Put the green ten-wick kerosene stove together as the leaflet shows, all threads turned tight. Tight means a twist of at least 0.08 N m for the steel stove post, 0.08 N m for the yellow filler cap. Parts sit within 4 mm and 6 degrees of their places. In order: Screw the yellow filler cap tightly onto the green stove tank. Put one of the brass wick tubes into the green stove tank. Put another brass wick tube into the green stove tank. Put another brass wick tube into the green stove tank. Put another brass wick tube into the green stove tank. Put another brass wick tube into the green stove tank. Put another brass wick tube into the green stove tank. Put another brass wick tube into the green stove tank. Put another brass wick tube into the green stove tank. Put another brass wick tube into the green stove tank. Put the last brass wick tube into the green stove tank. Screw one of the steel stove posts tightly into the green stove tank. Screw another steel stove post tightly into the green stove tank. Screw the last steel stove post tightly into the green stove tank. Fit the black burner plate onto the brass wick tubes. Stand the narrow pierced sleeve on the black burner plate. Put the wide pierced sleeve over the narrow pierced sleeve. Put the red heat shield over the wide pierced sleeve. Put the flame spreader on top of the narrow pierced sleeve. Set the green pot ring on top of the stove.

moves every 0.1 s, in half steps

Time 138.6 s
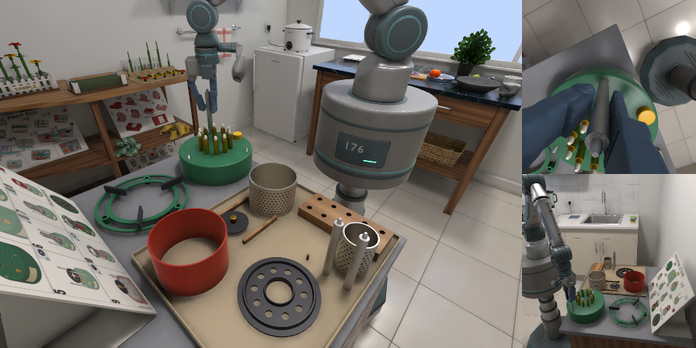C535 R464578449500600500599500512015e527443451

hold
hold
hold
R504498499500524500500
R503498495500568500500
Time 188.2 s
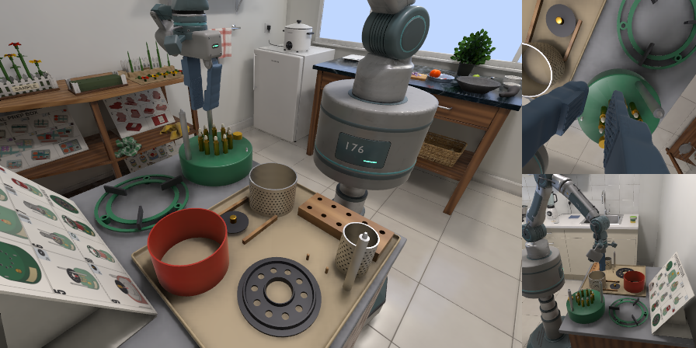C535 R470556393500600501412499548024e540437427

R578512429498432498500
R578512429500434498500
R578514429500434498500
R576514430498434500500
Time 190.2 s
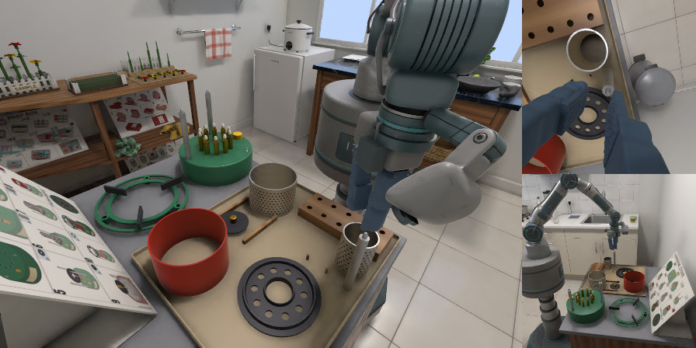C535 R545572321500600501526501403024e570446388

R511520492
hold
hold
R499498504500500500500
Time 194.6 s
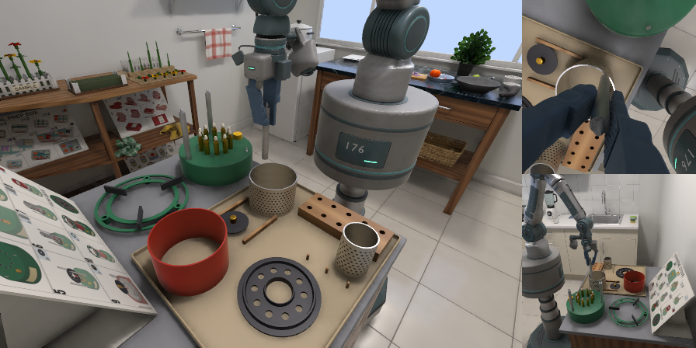C535 R506566399501600499555500584015e558428430

R460506588502432502500
R460506588502432502500
R460506586500430502500
R464504575500438502500
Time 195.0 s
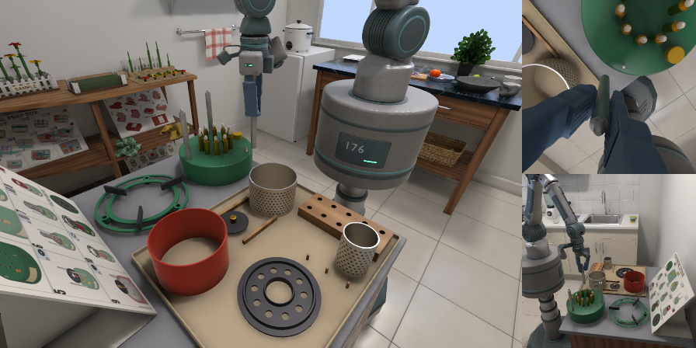C535 R498567416501600499509501600015e553428437

R473502557502454502500
R484500534502472502500
R495500515
hold
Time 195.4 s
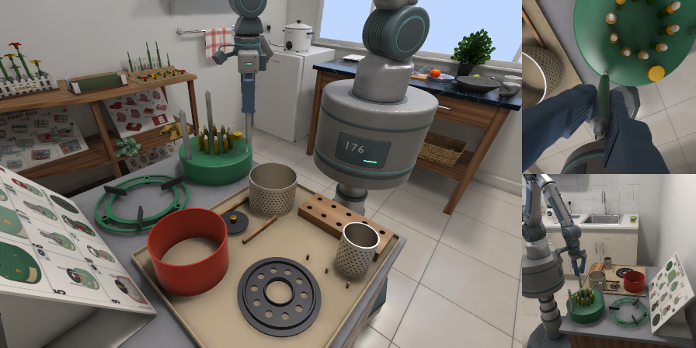C535 R494568422500600500491500600015e550429440

hold
hold
R496498499
R489502498
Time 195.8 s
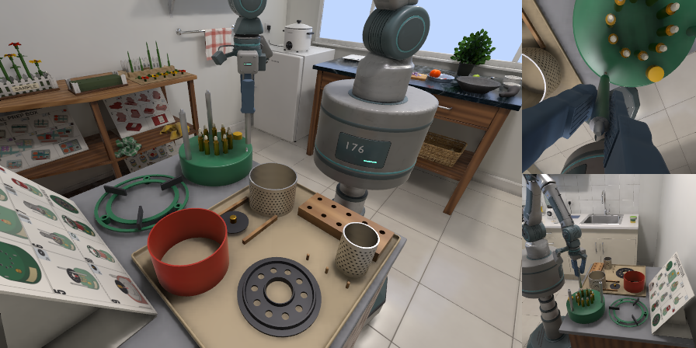C535 R494568422500600500492500600015e550429440

R491508498
R498512498
R502512500
R504510501
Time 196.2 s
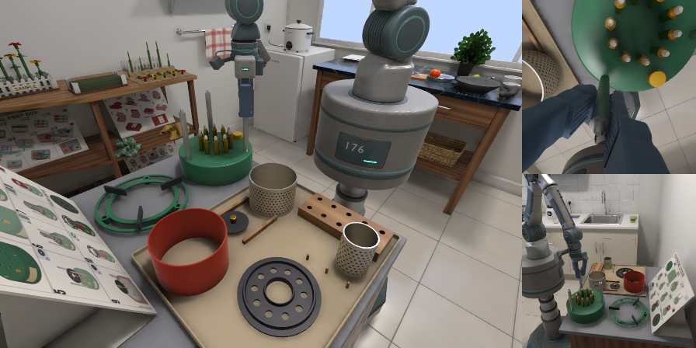C535 R492571422500600500492500600015e547430439

R502508502
R502506502
R502504502
hold
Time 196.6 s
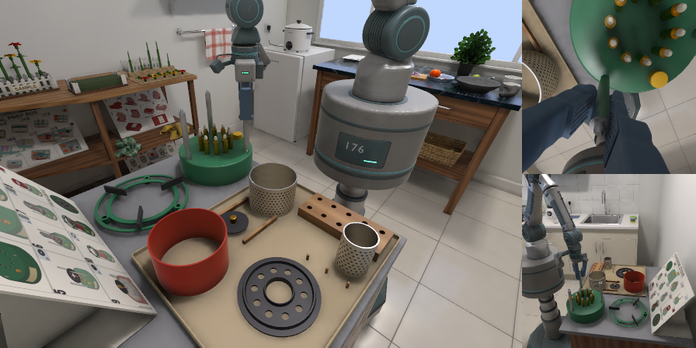C535 R493573422500600500492500600015e546431439

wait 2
R502500502
R502506502
R502506502
R502502502500506502500
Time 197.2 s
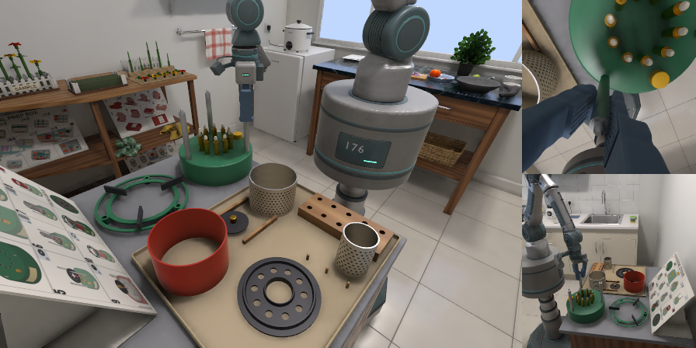C535 R493574422500600500492500600015e545432438

R504500501500546502500
R506500501500588502500
R508500498500612500500
R508500498500616500500
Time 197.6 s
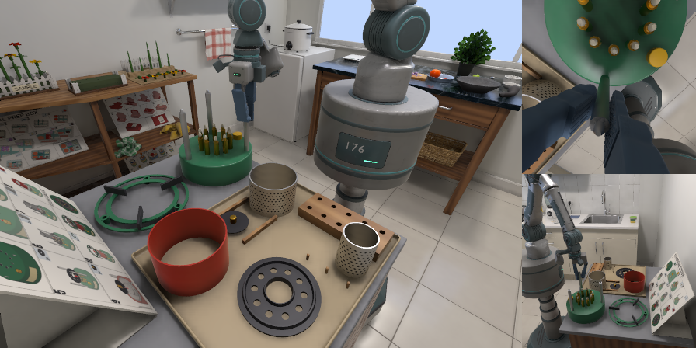C535 R494574422500600500542500591015e545432438

R507500496500618500500
R505500495500618500500
R505500495500618500500
R503500493500618500500
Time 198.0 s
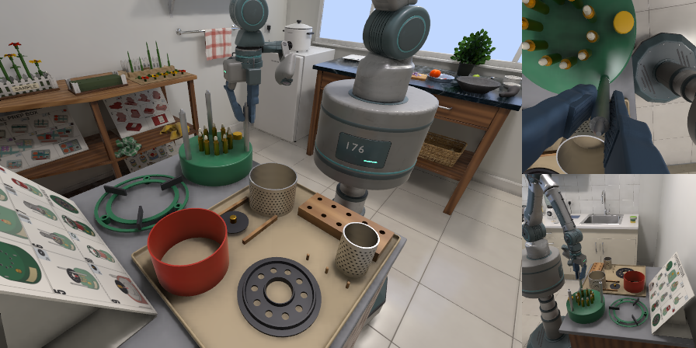C535 R495574421500600500595500530015e546431438

R501500494500618500500
R501500494500616500500
R499500494500616500500
R497500495500618500500
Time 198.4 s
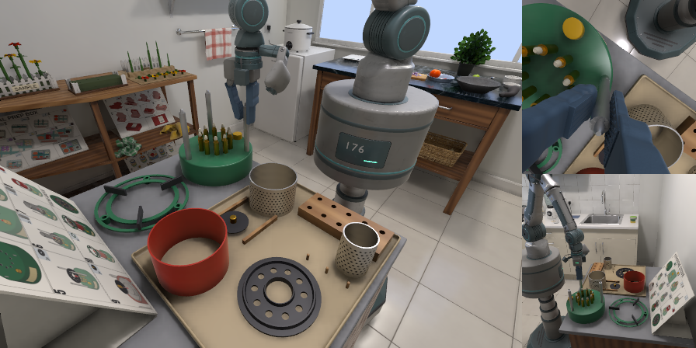C535 R495574419500600501586500449015e546432437

R495500497500618500500
R495500497500616502500
R494500499500616502500
R494500499500618502500
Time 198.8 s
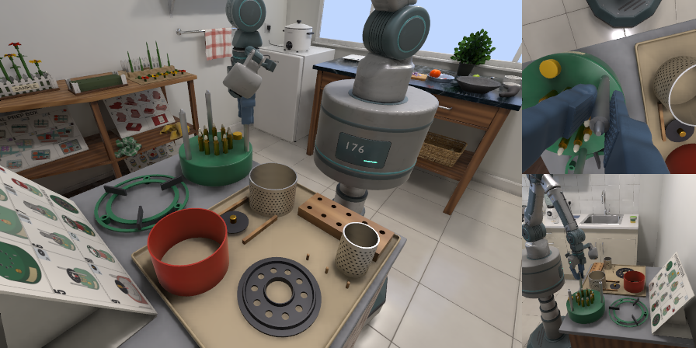C535 R494574418500600501531500405015e545432436

R494500501500618502500
R495500503500618502500
R495500505500618502500
R495500505500616502500
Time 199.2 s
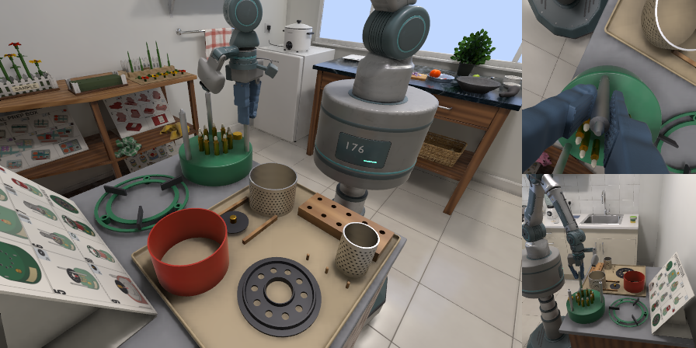C535 R492574419501600500441500420015e544433437

R497500507500616502500
R497500507500618502500
R500500508500618502500
R500500508502616502500
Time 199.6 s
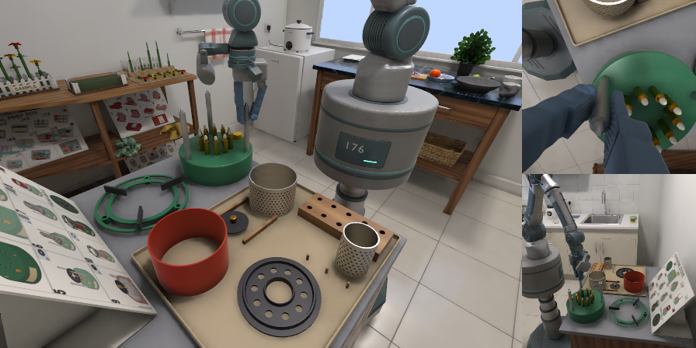C535 R491574420500600499401500490015e544433437

R502500508502616500500
R504500507500618500500
R505500507500618500500
R505500505502610500500
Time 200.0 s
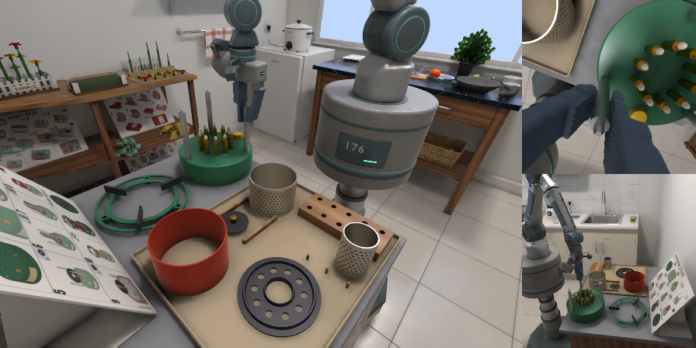C535 R492574421500600499426501567015e544432438

R505500503502570500500
R502500502500528500500
R500500502500506500500
hold
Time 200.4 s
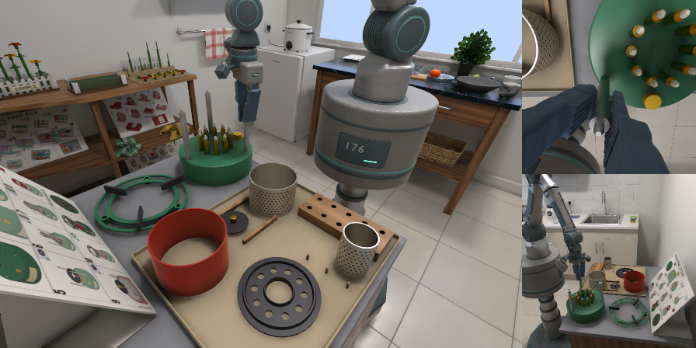C535 R492574422500600499450500587015e544432438

R500500502500500500510
R500500500500500500509
hold
hold
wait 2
